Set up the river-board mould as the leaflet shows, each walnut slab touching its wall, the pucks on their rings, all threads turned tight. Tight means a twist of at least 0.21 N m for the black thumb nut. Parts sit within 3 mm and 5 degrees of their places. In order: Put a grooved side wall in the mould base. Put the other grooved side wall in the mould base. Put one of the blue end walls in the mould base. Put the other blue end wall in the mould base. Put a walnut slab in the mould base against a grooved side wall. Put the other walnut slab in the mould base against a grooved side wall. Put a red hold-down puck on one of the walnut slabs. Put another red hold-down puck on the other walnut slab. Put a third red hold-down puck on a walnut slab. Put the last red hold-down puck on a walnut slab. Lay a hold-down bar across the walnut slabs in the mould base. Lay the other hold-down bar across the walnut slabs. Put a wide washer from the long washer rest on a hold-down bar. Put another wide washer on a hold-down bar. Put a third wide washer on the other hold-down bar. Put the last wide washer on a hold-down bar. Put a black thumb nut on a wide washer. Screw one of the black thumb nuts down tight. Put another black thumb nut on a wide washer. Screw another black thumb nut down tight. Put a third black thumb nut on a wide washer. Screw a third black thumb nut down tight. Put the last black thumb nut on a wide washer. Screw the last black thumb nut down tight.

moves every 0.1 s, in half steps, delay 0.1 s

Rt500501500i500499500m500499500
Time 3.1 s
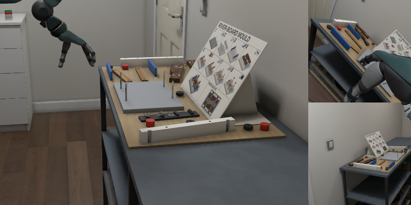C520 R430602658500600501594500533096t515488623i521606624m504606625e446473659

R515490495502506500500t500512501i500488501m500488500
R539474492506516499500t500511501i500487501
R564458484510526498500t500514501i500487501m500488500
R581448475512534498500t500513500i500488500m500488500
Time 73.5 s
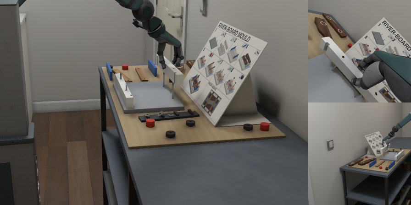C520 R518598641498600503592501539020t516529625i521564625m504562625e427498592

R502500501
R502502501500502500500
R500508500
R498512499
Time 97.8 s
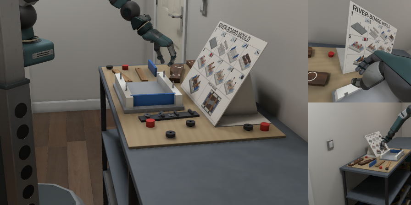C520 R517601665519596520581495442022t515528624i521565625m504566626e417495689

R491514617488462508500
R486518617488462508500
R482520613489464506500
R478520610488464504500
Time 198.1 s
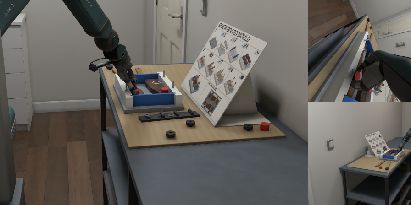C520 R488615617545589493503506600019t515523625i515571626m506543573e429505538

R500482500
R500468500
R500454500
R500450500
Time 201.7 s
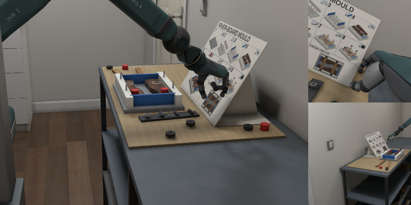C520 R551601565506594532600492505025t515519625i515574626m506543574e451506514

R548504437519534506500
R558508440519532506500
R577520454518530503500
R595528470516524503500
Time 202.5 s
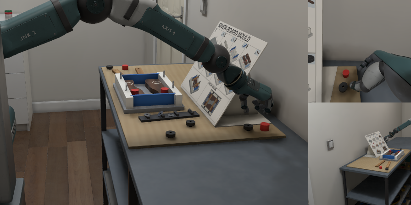C520 R583609554514587548596500471025t515519625i515574626m506543574e468527510

R533512510501500498500
R511504505
hold
hold
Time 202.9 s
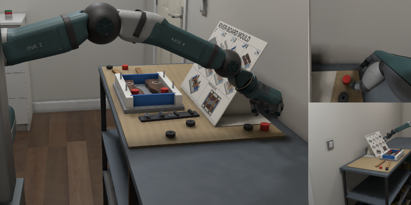C520 R589612556514587548596500471025t515519625i515574626m506543574e473539512

R504512514500498500500
R508524528500496500500
R510532535500496500500
R511532533500496500500
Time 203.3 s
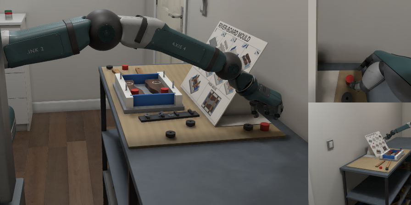C520 R589614559514587548596500472025t515519625i515574626m506543574e473544513

R506530523
R502528513
R501524504
R499522502
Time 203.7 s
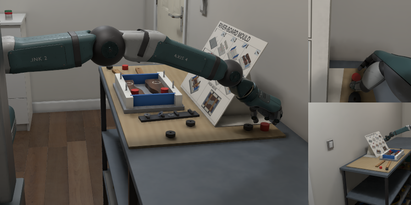C520 R591621564513587548597500474025t515519625i515574626m506543574e475554515

R500512500
R500504500
hold
R500500500t500507500i500494500
hold
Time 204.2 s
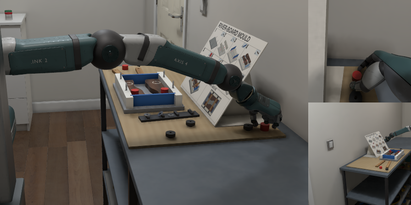C520 R591624564513587548597500474025t515519625i515574626m506543574e475556515

Ri500494500
Rt500505500i500494500
Rt500505500i500494500
Rt500505500i500493500
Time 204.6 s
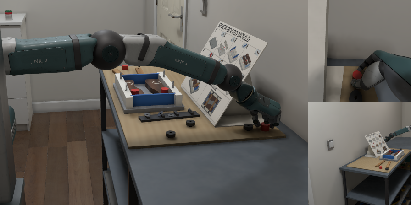C520 R591624564513587548597500474015t515526625i515568626m506543574e475556515

Rt500503499i500496499
Rt501507498i501492497m500500498
Rt501508498i501491497m500500497
Rt501510498i501490498m500500497
Ri501491498m500500497
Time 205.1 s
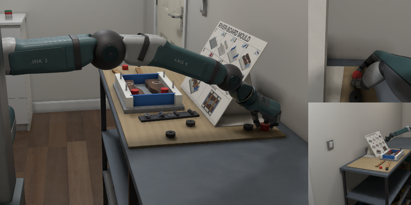C520 R591624564513587548597500474012t515527625i515565625m506543573e475556515

Rm500500497
Rm500500497
R500490500
R498472499m500500497
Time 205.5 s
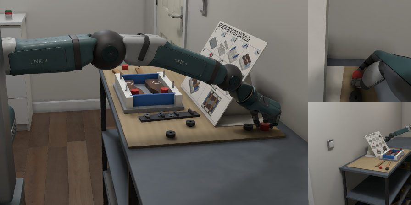C520 R591624564513587548597500474012t515527625i515565626m506543569e475556515

R483460493
R459458483
R433458473m500500497
R412456467
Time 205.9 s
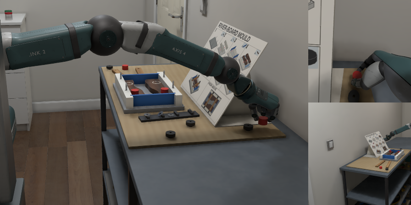C520 R587617562513586549597500474012t515527625i515565626m506543566e473544514

R403456462
R401458461m500501499
R400460463499500502500
R402460464
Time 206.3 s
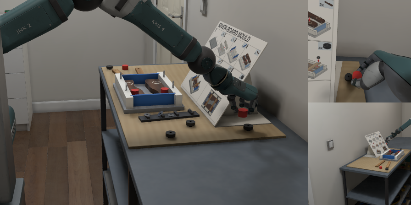C520 R569608554514586549596499474012t515527625i515565626m506544564e462517510

R412462467499500502500
R430470475
R454482486
R481492494499500502500
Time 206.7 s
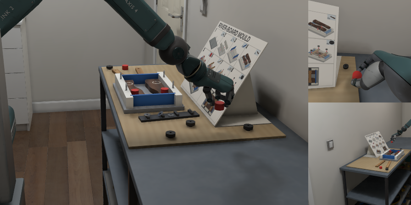C520 R551600547514586548596499473013t515527625i515565626m506544563e450502506

R496498501
hold
hold
R500500500
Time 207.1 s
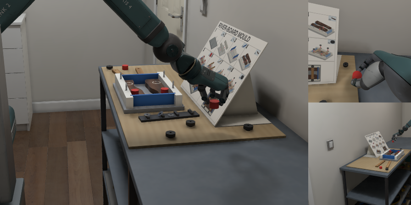C520 R548600547514586548596500473013t515527625i515565626m506544563e448500505

hold
B503500501
B508500502
B515500504
B522500507
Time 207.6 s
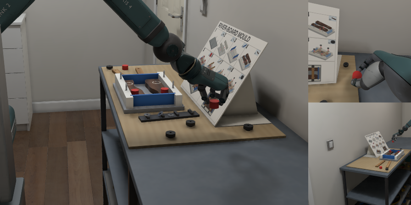C520 R548600548514586548596500473013t515527625i515565626m506544563e447500506

B528500511
B534501514
B539501515
B545501514
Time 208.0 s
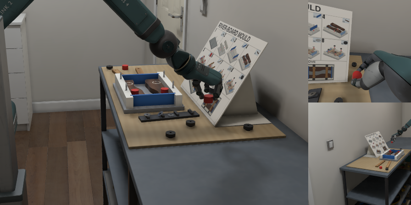C520 R545600558513587548597500474013t515527625i515565626m506544563e445500518

B550501514
B555501516
B559502517
B563502518
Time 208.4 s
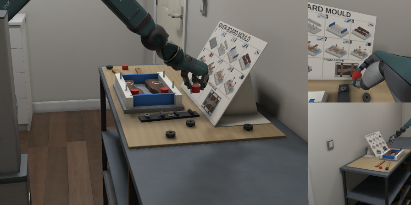C520 R537600586511587549598500478013t515527625i515565626m506544563e439500539

B567502518
B570502517
B572502518
B574502518
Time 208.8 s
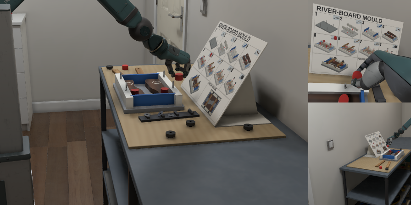C520 R525600621508587549599500484013t515527625i515565626m506544563e429500568

B576502518
B577502518
B577502518
B577502518
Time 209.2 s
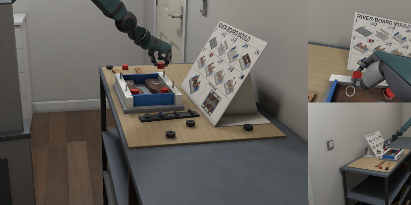C520 R509600658505587550599500489013t515527625i515565626m506544563e417500600

B577502518
B576501517
B574501517
Rt500510498m500501499 B571501518
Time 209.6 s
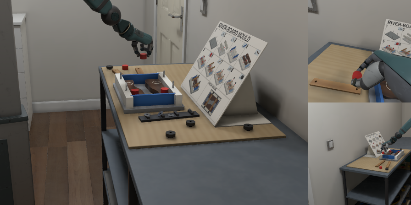C520 R492600695503587550600500495013t515527625i515565626m506544563e403500632

B569502519
B566501517
B562501515
B558501514
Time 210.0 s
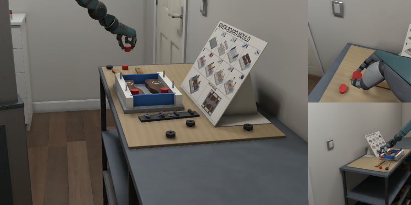C520 R475600724500587550600500500013t514527625i515565626m506545562e388500661

B554501514
B549501511
B543501510
B538501509
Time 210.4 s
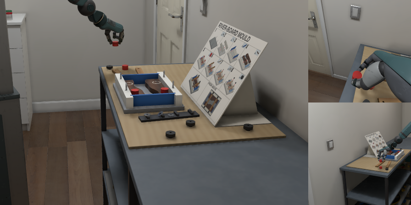C520 R460600750498587550600500504013t514527625i515565626m506545562e375500682

B532500507
B527500505
B520500505
B514500505
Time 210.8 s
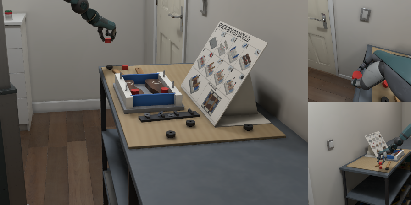C520 R449600768497587550600500506013t514527625i515565626m506545562e367500695

B507500503
B504500501
B504500495
B509500487
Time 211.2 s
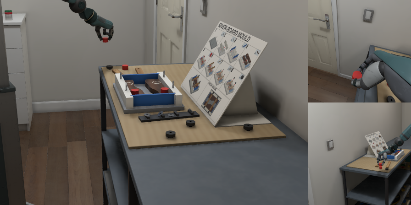C520 R446600772497587550600500507013t514527625i515565626m506545562e365500699

B516500478
B522500469
R500500500 B526499461
B531499453
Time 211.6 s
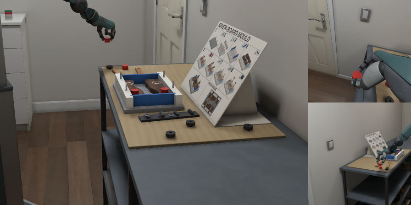C520 R449600771499587550600500502013t514527625i515565626m506545562e365500702

B536498447
B540498441
R502500501 B544497435
B548497431
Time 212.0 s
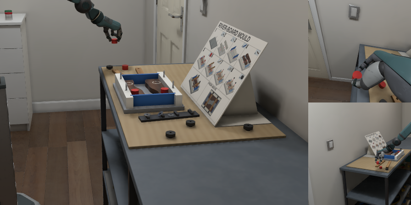C520 R459600764507587550599500487013t514527625i515565626m506545562e365500709

B551497426
B554496422
B557495417
R500500498 B559495415
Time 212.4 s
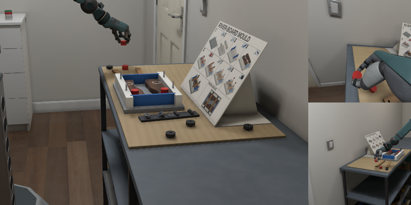C520 R470599753517587547594500467013t514527625i515565626m506545562e367500719

B560495415
B561495414
B561495413
B561495413
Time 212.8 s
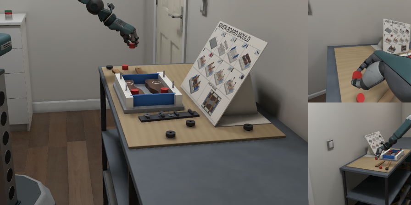C520 R481599737528587541583500444013t514527625i515565626m506545562e372500730

B561494413
B560495415
B559495419
B556495422
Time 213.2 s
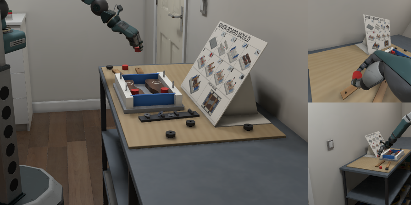C520 R487599719538587533566500425013t514527625i515565626m506545562e380500739

B554495423
B551496429
B548496435
B544497439
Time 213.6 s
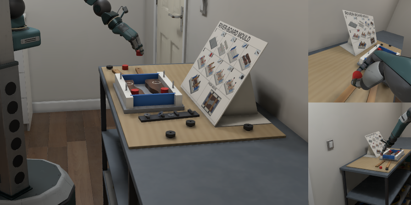C520 R489599704543587525550500413013t514527625i515565626m506545562e389500746

B540497444
B536497450
R500500500 B531498456
B526498465
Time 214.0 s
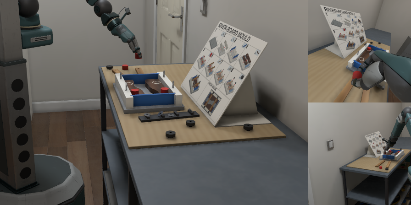C520 R488599690547587516532500405013t514527625i515565626m506545562e397500749

R500500500 B521498473
B515499480
R500500500 B510499488
R500500503
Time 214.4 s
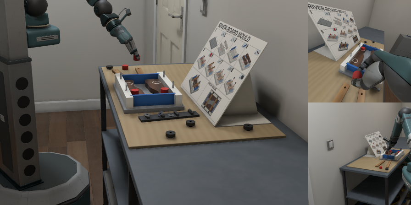C520 R487600684549587512524500403013t514527625i515565626m506545562e401500751

hold
hold
hold
R500500500
